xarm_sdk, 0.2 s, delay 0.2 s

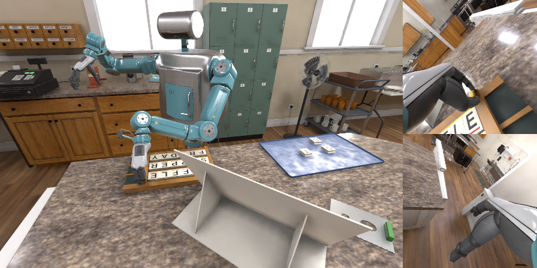R 421 -343 314, 0 0 -100, 100 0 0, 96, tips 15 -12 123, 21 106 124, 4 106 125. L 557 181 55, 0 0 -100, -70 -72 0, 8, tips 16 -29 123, 18 -62 125, 7 -43 71. Base. Camera 864 675 542, -72 -51 -48, -57 82 -1
right.set_servo_cartesian([420.8, -342.7, 314.4, 179.8, -0.1, 90.1])
right.set_gripper_position(850)
right.move_thumb(15.0, -12.0, 123.1)
right.move_index(21.2, 105.6, 124.2)
right.move_middle(4.1, 106.3, 125.3)
left.set_servo_cartesian([557.4, 180.6, 55.5, -179.7, -0.1, -44.3])
left.set_gripper_position(73)
left.move_thumb(16.4, -29.4, 123.4)
left.move_index(18.3, -62.0, 124.8)
left.move_middle(6.5, -43.3, 71.3)
base.move(0.0, 0.0, 0.0)

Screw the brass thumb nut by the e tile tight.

right.set_servo_cartesian([420.7, -342.3, 314.3, 179.9, 0.0, 90.0])
left.set_servo_cartesian([556.8, 180.6, 54.6, -180.3, -0.2, -91.1])
left.set_gripper_position(0)
left.move_thumb(17.8, -48.9, 117.1)
left.move_index(19.2, -42.0, 117.3)
left.move_middle(6.5, -43.4, 66.2)
base.move(-0.1, 0.1, 0.0)
